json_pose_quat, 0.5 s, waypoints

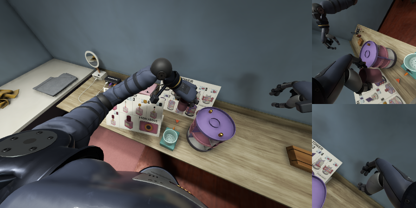R 528 -329 441, 42 4 -91, 90 8 42, 29, tips 15 25 124, 23 68 125, 7 69 126, -10 40 66, -21 39 59. L 465 -1 358, 41 -7 -91, 18 98 1, 44, tips 15 -13 124, 24 -71 126, 6 -71 125, -10 -43 56, -22 -42 51. Base. Head 20 53. Camera 120 25 755, 57 20 -80, 34 -94 0
{"right": {"position": [0.528, -0.329, 0.441], "rotation": [0.146, 0.660, 0.719, 0.160], "gripper": 0.029, "thumb": [0.015, 0.025, 0.124], "index": [0.023, 0.068, 0.125], "middle": [0.007, 0.069, 0.126], "ring": [-0.010, 0.040, 0.066], "little": [-0.021, 0.039, 0.059]}, "left": {"position": [0.465, -0.001, 0.358], "rotation": [0.211, 0.090, 0.973, -0.015], "gripper": 0.044, "thumb": [0.015, -0.013, 0.124], "index": [0.024, -0.071, 0.126], "middle": [0.006, -0.071, 0.125], "ring": [-0.010, -0.043, 0.056], "little": [-0.022, -0.042, 0.051]}, "base": [0.000, 0.000, 0.000], "head": [0.345, 0.922]}

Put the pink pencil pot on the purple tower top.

{"right": {"position": [0.529, -0.329, 0.440], "index": [0.023, 0.069, 0.125], "ring": [-0.010, 0.040, 0.065]}, "left": {"position": [0.470, -0.123, 0.364], "rotation": [0.208, 0.236, 0.948, -0.051], "gripper": 0.029, "thumb": [0.016, -0.027, 0.123], "index": [0.023, -0.063, 0.123], "middle": [0.006, -0.064, 0.123], "little": [-0.021, -0.041, 0.051]}, "base": [0.000, 0.000, -0.001]}
